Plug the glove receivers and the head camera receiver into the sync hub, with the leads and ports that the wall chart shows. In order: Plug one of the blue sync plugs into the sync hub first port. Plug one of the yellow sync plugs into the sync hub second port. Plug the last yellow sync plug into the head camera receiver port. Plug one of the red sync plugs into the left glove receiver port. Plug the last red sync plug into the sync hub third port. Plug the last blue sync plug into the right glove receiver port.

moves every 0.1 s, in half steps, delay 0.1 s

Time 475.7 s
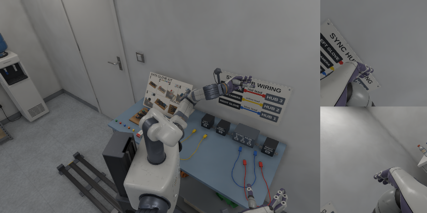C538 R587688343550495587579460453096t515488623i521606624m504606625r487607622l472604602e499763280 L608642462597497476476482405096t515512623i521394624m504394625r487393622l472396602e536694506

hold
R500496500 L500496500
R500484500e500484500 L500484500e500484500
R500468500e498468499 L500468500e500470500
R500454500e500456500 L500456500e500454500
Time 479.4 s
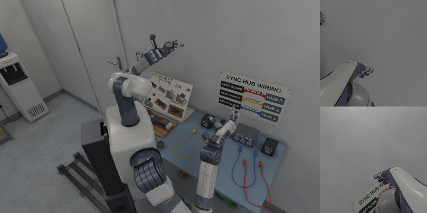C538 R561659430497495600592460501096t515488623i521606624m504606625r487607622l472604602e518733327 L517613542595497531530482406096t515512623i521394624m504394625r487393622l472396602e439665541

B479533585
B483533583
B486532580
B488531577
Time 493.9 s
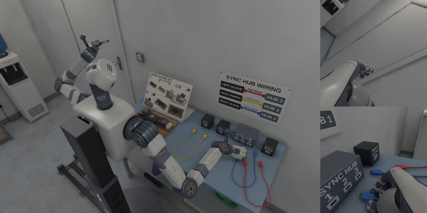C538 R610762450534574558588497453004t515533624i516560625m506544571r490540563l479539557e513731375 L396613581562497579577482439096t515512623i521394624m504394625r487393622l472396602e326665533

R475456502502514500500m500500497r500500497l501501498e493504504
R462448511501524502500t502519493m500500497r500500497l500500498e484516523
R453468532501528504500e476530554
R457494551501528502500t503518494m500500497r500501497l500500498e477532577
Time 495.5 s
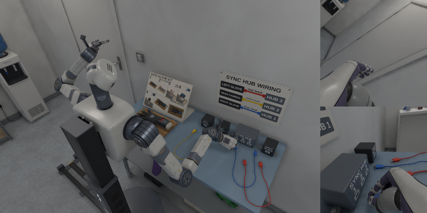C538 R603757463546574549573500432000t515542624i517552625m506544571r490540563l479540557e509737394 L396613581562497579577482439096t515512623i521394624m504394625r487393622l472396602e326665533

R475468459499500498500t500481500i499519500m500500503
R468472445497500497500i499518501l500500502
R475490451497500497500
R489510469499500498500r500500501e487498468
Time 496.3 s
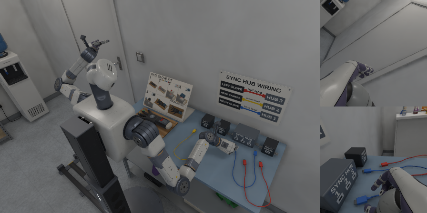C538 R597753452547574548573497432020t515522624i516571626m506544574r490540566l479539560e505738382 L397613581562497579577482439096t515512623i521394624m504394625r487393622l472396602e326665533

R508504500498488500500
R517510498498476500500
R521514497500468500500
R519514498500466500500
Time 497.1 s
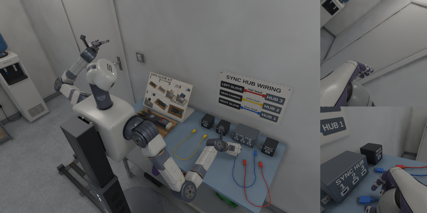C538 R602757453529574560592496461020t515522624i516571626m506544574r490540566l479539560e511730370 L396613581562497579577482439096t515512623i521394624m504394625r487393622l472396602e326665533

R514520510500472500500e532468477
R512524509500476500500
R508524510
R505522505
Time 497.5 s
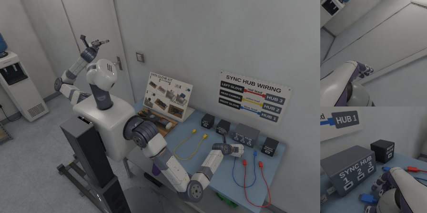C538 R604761455517575565598496479020t515522624i516571626m506544574r490540566l479539560e518724365 L396613581562497579577482439096t515512623i521394624m504394625r487393622l472396602e326665533

R501514504
R500508500
Rt499500501
hold
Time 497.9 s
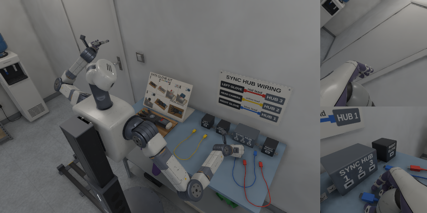C538 R604763456517574565598496479020t516523624i516571626m506544574r490540566l479539560e518724366 L396613581562497579577482439096t515512623i521394624m504394625r487393622l472396602e326665533

Rt498500501
R500504500t498505500i499494500
R500500500t498505500
R500498500t499506500i500493500
Rt499505500i501493500
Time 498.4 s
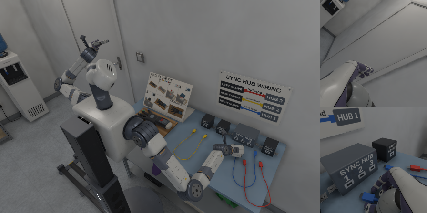C538 R604763456516574565598496479014t516526625i515566626m506544574r490540566l479539560e518724366 L396613581562497579577482439096t515512623i521394624m504394625r487393622l472396602e326665533

Rt499505500i501493500
Rt499505500i500493500
Rt499506500i500495500
Rt500507498i501492497m500500499r500500499
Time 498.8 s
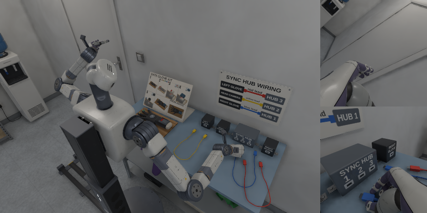C538 R604763456517574565598496479007t515530625i515561627m506544574r490540566l479539560e518724366 L396613581562497579577482439096t515512623i521394624m504394625r487393622l472396602e326665533

Rt502514495i503485494m500500497r500500497l500500497
Rt502519493i504479491
Ri503481492m500500497r500500497
R500498500t502520493i503480492m500500497r500500497l501500498
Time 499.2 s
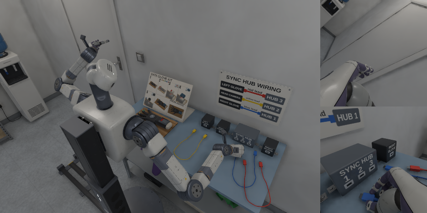C538 R604763456517574565598496479005t515531625i516559626m506544572r490540564l479540557e518724366 L396613581562497579577482439096t515512623i521394624m504394625r487393622l472396602e326665533

R498488500500508500500m500500497r500500497l501501498
R496476499500516502500m500500497r500500497l501501498
R492472500501526502500m500500497r500500497l500500498
R489472503501532502500
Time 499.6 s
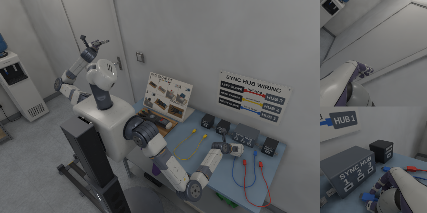C538 R604760455521575563596497472005t515531624i516559626m507544568r491540560l479540555e517725367 L397613581562497579577482439096t515512623i521394624m504394625r487393622l472396602e326665533

R486476507500534502500m500500497r500501497l500500498
R487478509500536502500
R488488516500536500500e481530561
R490498522502536500500m500500497r499501499l500501499e485526568
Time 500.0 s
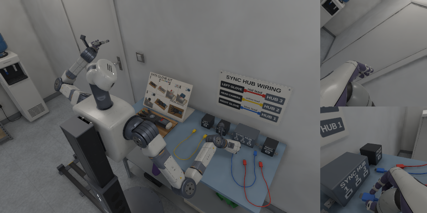C538 R601755457536575556585498447005t515532624i516559626m507544565r491541557l479540552e510734379 L396613581561497579577482439096t515512623i521394624m504394625r487393622l472396602e326665533

R497508528501534502500
R503516530500532502500
R510514527500520500500m500501499r500502499l500501499
R511510521500508500500
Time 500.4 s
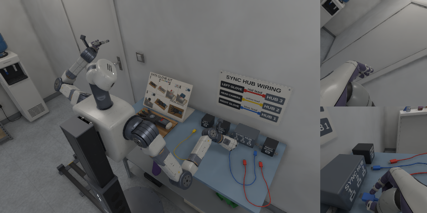C538 R602757461546575548573499431005t515532624i516559626m507544563r490541557l478541552e509737391 L396613581561497579577482439096t515512623i521394624m504394625r487393622l472396602e326665533

hold
hold
hold
hold
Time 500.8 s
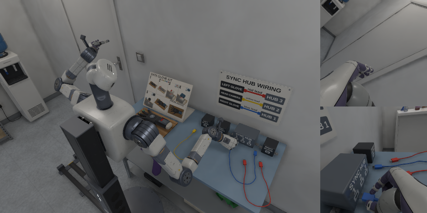C538 R603757463547575547572499430005t515532624i516559626m507545562r490543556l478542551e510737395 L396613581562497579577482439096t515512623i521394624m504394625r487393622l472396602e326665533

hold
R505500505
R508500510
R509500513
R508500510
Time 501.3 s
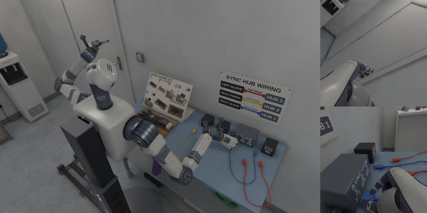C538 R604757465547575547572499430005t515532624i516559626m507545562r490543556l478542551e510737397 L396613581562497579577482439096t515512623i521394624m504394625r487393622l472396602e326665533

hold
hold
hold
hold
R502500509t505528489i505473488m500500501
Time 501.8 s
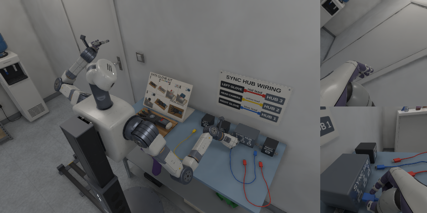C538 R605757465547575547572499430005t514532624i516559626m507545562r490543556l478542551e511737398 L396613581562497579577482439096t515512623i521394624m504394625r487393622l472396602e326665533

R502502515t505532486i506469485
R504502517t506532485
R505502520t506532486i506468484
Rt506531486
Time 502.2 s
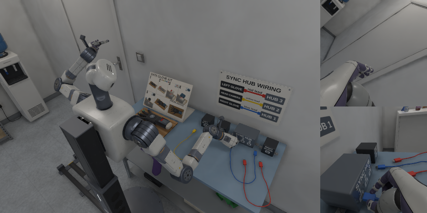C538 R605757466547575547571499430004t514534624i516560626m507545563r490543556l478542551e511737399 L396613581562497579577482439096t515512623i521394624m504394625r487393622l472396602e326665533

hold
hold
R506504518t507531486i507466482m500500499
R507504520
R509504523t508531486
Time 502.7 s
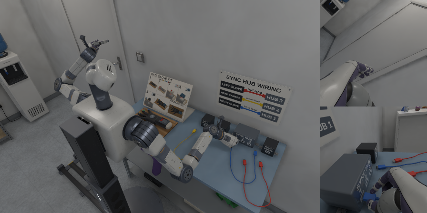C538 R605757467547575547571499430004t514534624i515560626m507545563r490543556l478542551e512736400 L396612581562497579577482439096t515512623i521394624m504394625r487393622l472396602e326665533

R507506520
R505504520t505531486i507465482
hold
R505504512
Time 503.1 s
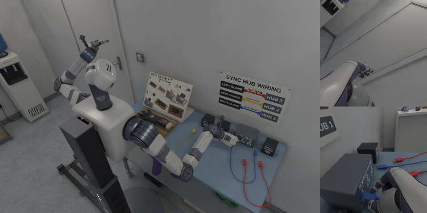C538 R606757467547575546571499430003t513534623i515560626m507545562r490543556l478542551e512736401 L396612580562496579577482439096t515512623i521394624m504394625r487393622l472396602e326665533

R503504505
R501502502
R503502505
hold
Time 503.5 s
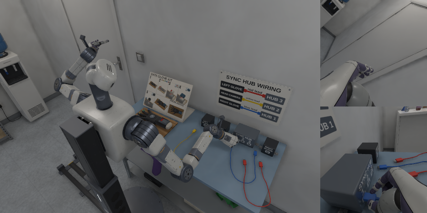C538 R606757467547575547571499430004t512534623i515560626m507545562r490543556l478542551e512736400 L396613581561497579577482439096t515512623i521394624m504394625r487393622l472396602e326665533

hold
R500502502
R497500497
hold
hold
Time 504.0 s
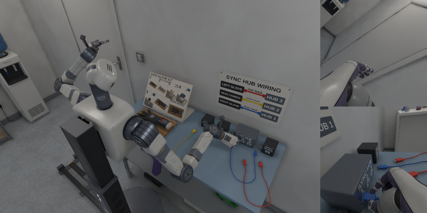C538 R606757467547575547572499430004t513534624i516560626m507545562r490543556l478542551e511737400 L397613581562497579577482439096t515512623i521394624m504394625r487393622l472396602e326665533

hold
Rt503524490i505473488
R500500500t501509497i501490497e505498495
Rt500499500i500501500
R500500500t500497500i500503500
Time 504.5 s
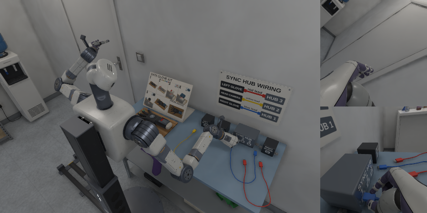C538 R606757467547575547572499430004t513533624i515560626m507545562r490543556l478542551e512737399 L397613581562497579577482439096t515512623i521394624m504394625r487393622l472396602e326665533

Rt500495500i500505500
R498498500t501493500i500507499m500499505r500500503l501498502
R489484493t502495500m500499504r500499504l500499503
R476470488t502498500i500502499m500499508r500498507l501498506
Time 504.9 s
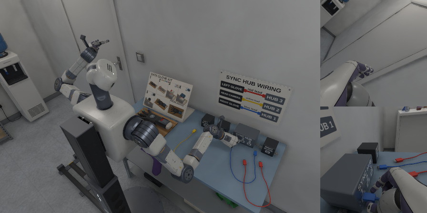C538 R606757467547575547572499430012t513528624i515565626m507545563r490543556l478542551e512736399 L396613581562497579577482439096t515512623i521394624m504394625r487393622l472396602e326665533

R449458488m499500506r500499504l500499503
R424458492498498500500t500501501m499500506r500501504l501498503
R407464500498496500500m500499503r500500502l500499503e463514476
R399474510498496500500m500500502e461514482
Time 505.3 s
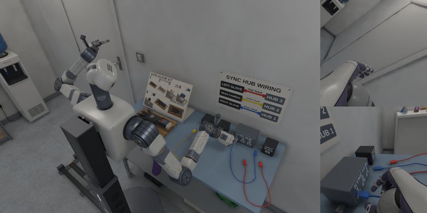C538 R596750465547575547572499430015t515526624i516568625m506544571r490541563l479539556e508738395 L397613581562497579577482439096t515512623i521394624m504394625r487393622l472396602e326665533

R399484516498494500500m500500502r500499501
R398492522498494501500r500499501
R397500526496494501500r500499501
R398508531r500499501e455514506
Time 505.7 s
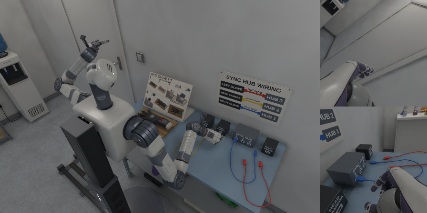C538 R576746467545575548574498433014t515527625i516568625m506543574r490541565l478539559e499741393 L396613581562497579577482439096t515512623i521394624m504394625r487393622l472396602e326665533

R405516536498496500500r500500501
R418524540498496500500
R446530536
R474530531500498500500e498502508
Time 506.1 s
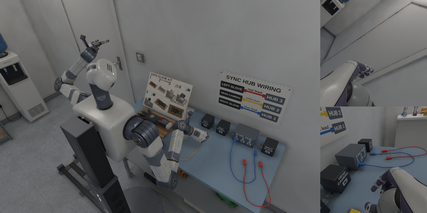C538 R555749475544576547576496436014t515527625i516568625m506544574r490540566l479539559e488745396 L396613581562497579577482439096t515512623i521394624m504394625r487393622l472396602e326665533

R492520517e515498499
hold
hold
hold
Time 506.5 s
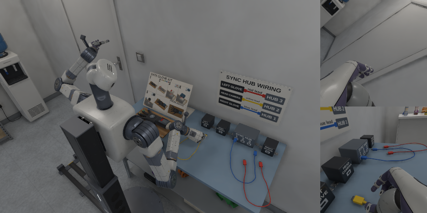C538 R553753478544576548577496436014t515527625i516568625m506544574r490540566l479539559e490744396 L397613581562497579577482439096t515512623i521394624m504394625r487393622l472396602e326665533

hold
R511512513t500496499i499503500
R523526524500502500500
R530540530500504500500t500496500e522494526
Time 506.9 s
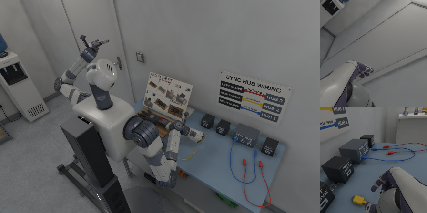C538 R553753479544576548577496436015t515526625i515568625m506544574r490540566l479539559e490744396 L396613581562497579577482439096t515512623i521394624m504394625r487393622l472396602e326665533

R528544529500504500500i500501500e536490519
R522540520e531492510
R510530509e511498505
R504516501e502500500
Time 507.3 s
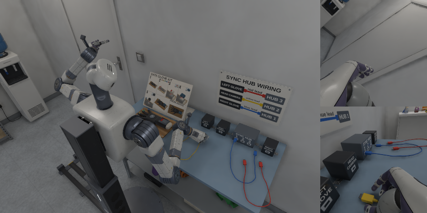C538 R559762484545576547575496434020t515522625i515571625m506544574r490540566l479539559e495743401 L397613581562497579577482439096t515512623i521394624m504394625r487393622l472396602e326665533

hold
Rt498500500
hold
Rt497500500
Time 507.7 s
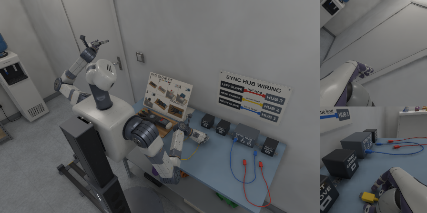C538 R559763485545576547575497434019t517523624i515571625m506544574r490540566l479539559e495743400 L396613581562497579577482439096t515512623i521394624m504394625r487393622l472396602e326665533

R500504500t498505500i500496500
R500500500
R500498500t498505500i500496500
Rt498505500i500496500
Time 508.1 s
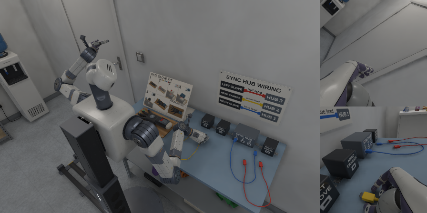C538 R559763485544576547575497434016t517525625i515568625m506544574r490540566l479539559e495743400 L396613581562497579577482439096t515512623i521394624m504394625r487393622l472396602e326665533

Rt499505500i500496500
Rt499505500i500496500
Rt499505500i500496500
Rt499505500i500496500
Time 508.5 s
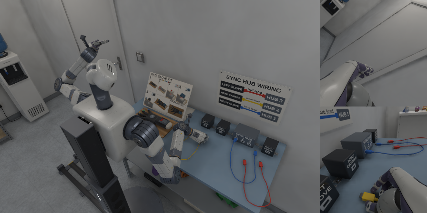C538 R559763485545576547575496434008t516530625i515564625m506544574r490540566l479539559e495743400 L396613581562497579577482439096t515512623i521394624m504394625r487393622l472396602e326665533

Ri500495500
Rt500507498i501494498m500500499
Rt501513495i502488495m500500497r500500497l501501498
R500498500t500509497i501492497
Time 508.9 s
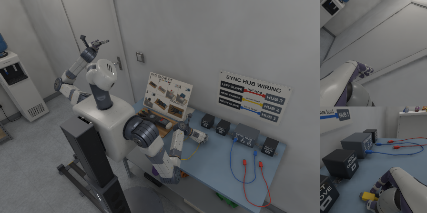C538 R559763485545576547575496434005t515533625i515562626m506544574r490540566l479539559e495743401 L396613581562497579577482439096t515512623i521394624m504394625r487393622l472396602e326665533

R500486498i501493498m500500497l501501497
R504470493m500500497r500500497
R517454480t501508498m500500497l500500498
R534446463500502502500
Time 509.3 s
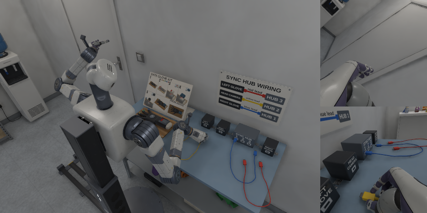C538 R559760484545576547575496434005t515533624i515562625m506544571r490540563l479540556e496743400 L396613581562497579577482439096t515512623i521394624m504394625r487393622l472396602e326665533

R554454447501502502500m500500497r500500497l500500498e535488467
R568466440e540484456
R576480434e537482449
R580488435502502500500m500500497r499501498l500501498e532480452
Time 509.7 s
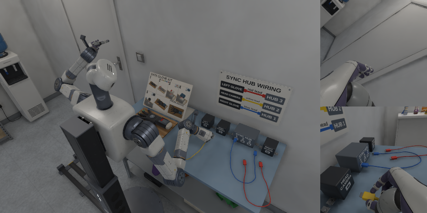C538 R569751475544576547575498434005t515533624i516562625m506544567r491540559l479540554e502741394 L396613581562497579577482439096t515512623i521394624m504394625r487393622l472396602e326665533

R580498435e530480454
R583502438501502502500e529478458
R584510442m500501498r500501499l500501499e527478463
R585514449t501509497i501491497r500501499l500501499e528478472
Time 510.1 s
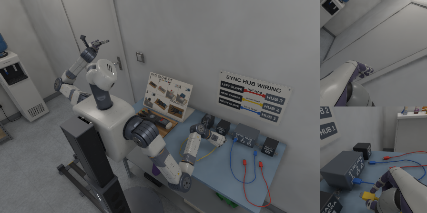C538 R586750462544576547574499433005t515533624i516562625m506544564r490541558l478541552e508737385 L396613581562497579577482439096t515512623i521394624m504394625r487393622l472396602e326665533

R582522458t501511497i501490497e529482484
R580526474t502513496i502488496r500501499e529486501
R567528496t502514495i502486495e526490519
R550522514t502516495i503485495r500501499e521494530
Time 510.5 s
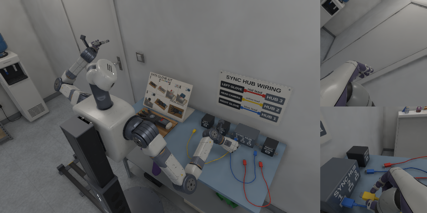C538 R603754453543577547574500433005t515534624i515562625m506545563r490542557l478542551e514733382 L396613581562497579577482439096t515512623i521394624m504394625r487393622l472396602e326665533

R532514522t502518494i503483494e517496531
R518506519e513498524
R510502511t502515495i502486495
R503500505t501509497i501491497
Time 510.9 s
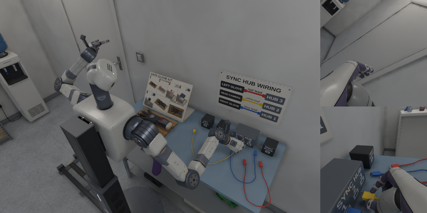C538 R611757457543577547574499433004t516534624i516561625m506545563r490543556l478542551e518732387 L396613581562497579577482439096t515512623i521394624m504394625r487393622l472396602e326665533

Rt501507498i501493498
hold
hold
R501500502
R504500507
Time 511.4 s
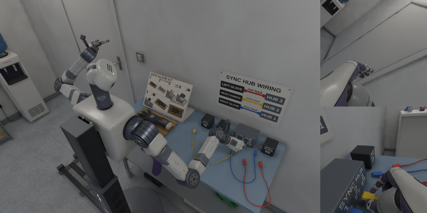C538 R611757457544577547574499433005t516533624i516562625m506545563r490543556l478542551e518732388 L396613581562497579577482439096t515512623i521394624m504394625r487393622l472396602e326665533

R508500510
R508502510
R504500507502500500500
hold
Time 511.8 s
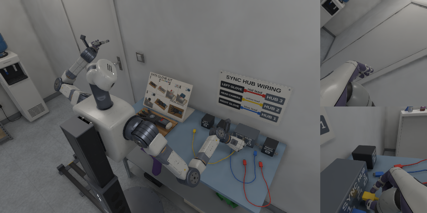C538 R612757459544577547574499433005t516533624i516562625m506545563r490543556l478542551e519732390 L396613581562497579577482439096t515512623i521394624m504394625r487393622l472396602e326665533

Rt501510497i501491497
Rt501512497i501489497
Rt502513496i502487496
R501502504t503521492i504479492
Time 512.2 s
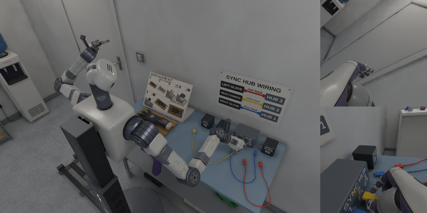C538 R612757459544576548574500433005t515534624i515562625m506545563r490543556l478542551e519732390 L396613581562497579577482439096t515512623i521394624m504394625r487393622l472396602e326665533

R503502511t504530486i506470486
R504502516
R504502517500500500500i505469486
R504502517i506470486
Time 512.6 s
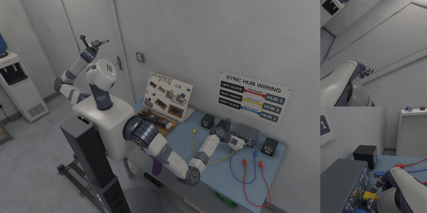C538 R612757460544576547574500432003t514536624i515562625m506545563r490543556l478542551e519732391 L396613581562497579577482439096t515512623i521394624m504394625r487393622l472396602e326665533

hold
hold
hold
R506504516t506528487i506468485
R510504519
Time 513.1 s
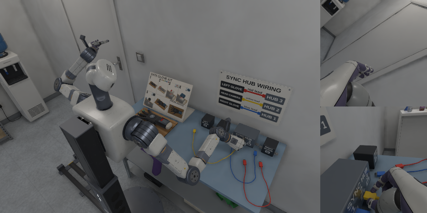C538 R613757460544577547573500432002t514537623i515563625m506545563r490543556l478542551e519732392 L396613581562497579577482439096t515512623i521394624m504394625r487393622l472396602e326665533

R511504521
R510504519
R505502520
R504504517
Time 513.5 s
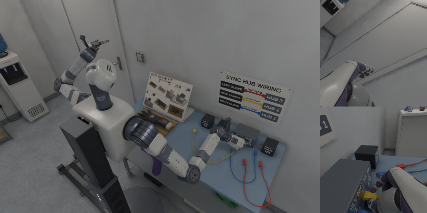C538 R614757461544577547573500432002t513537623i515563625m506545563r490543556l478542551e520731394 L396613581562497579577482439096t515512623i521394624m504394625r487393622l472396602e326665533

R503502511t506529486
R501502504
R501500504
hold
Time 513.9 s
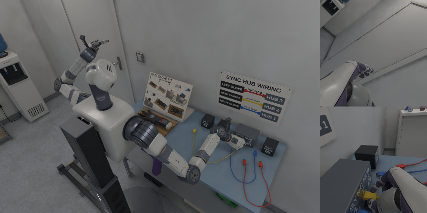C538 R614757461544577547573500432002t513537623i516563625m506545563r490543556l478542551e520732393 L396613581562497579577482439096t515512623i521394624m504394625r487393622l472396602e326665533

hold
R500500502
R497500497
hold
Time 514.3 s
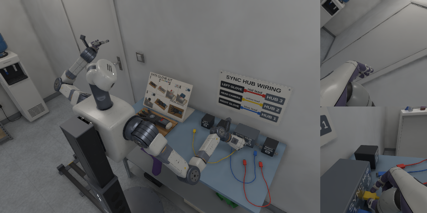C538 R613757461544576548574500432002t514537623i516563625m506545563r490543556l478542551e519732393 L396613581562497579577482439096t515512623i521394624m504394625r487393622l472396602e326665533

hold
hold
Rt503523490i504475489
R500500502t501508498i501491498
Rt500499500i500501500
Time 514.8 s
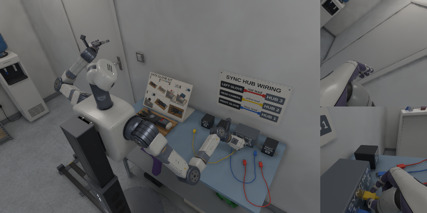C538 R613757461544576548574500433003t514536623i515563625m506545563r490543556l478542551e519732392 L397613581562497579577482439096t515512623i521394624m504394625r487393622l472396602e326665533

Rt500497500i501503500
Rt500495500i500505500
R498498500t501492500i500504499m500498503r500500503l501498502
R487484495m500500506r500499504l500499503
